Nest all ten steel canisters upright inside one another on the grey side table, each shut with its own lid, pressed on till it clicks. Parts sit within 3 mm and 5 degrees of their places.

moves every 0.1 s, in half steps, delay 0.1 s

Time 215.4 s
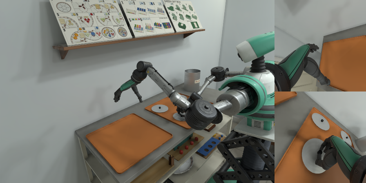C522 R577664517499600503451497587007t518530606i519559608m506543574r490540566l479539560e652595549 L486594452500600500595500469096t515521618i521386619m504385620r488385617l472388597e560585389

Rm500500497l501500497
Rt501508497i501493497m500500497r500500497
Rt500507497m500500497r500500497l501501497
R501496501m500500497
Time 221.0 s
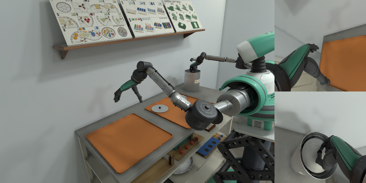C522 R639623652498600503473497596004t519534605i518559608m506545562r490543556l478542551e711582573 L486594452500600500595500469096t515521618i521386619m504385620r488385617l472388597e560585389

R500514500
R499502501
R499496501
R500494500
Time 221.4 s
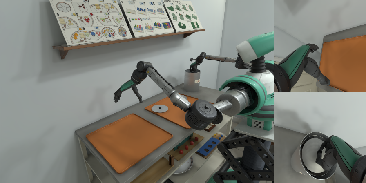C522 R639623653499600502473498596004t519533606i518558608m506545562r490543556l478542551e711582573 L486594452500600500595500469096t515521618i521386619m504385620r488385617l472388597e560585389

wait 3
R499494499
hold
hold
R500498500t500510495i502490494
R500500500t500500499i500499500
R501502499t500499500i500501500
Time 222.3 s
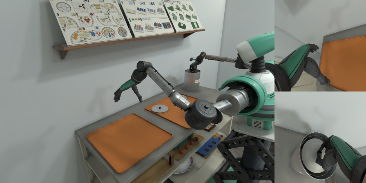C522 R639622653499600501473498596004t519533607i518558609m506545562r490543556l478542551e711582573 L486594453500600500595500469096t515521618i521386619m504385620r488385617l472388597e560585389

Rt500498500i500502500
Rt500497500i500502499
R500496500t500497500i500502499
R500472500t500492501i499510499m500499504r500499504l501498502
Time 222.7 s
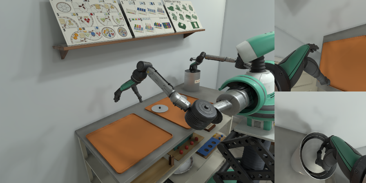C522 R639622653499600502473498596008t518530607i518561609m506545562r490543556l478542551e711582573 L486594452500600500595500469096t515521618i521386619m504385620r488385617l472388597e560585389

R498442496t499495500i499508499m500499506l501498503
R485428484500494500500t499497499r500498507l501498506
R469436466501490499500t499501499i500501500m500500506
R448470447501486499500i500499500m500500505r499500503e494480497
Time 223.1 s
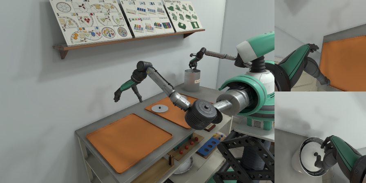C522 R637610650499600502470498595017t518525606i517569608m506544568r490541562l479539556e709578572 L486594452500600500595500469096t515521618i521386619m504385620r488385617l472388597e560585389

R432504435500484500500m500499505r500500502l500500502
R428526431499484499500r500500502l500500502
R429532429497484500500
R431536431499484501500m500500501r500500502
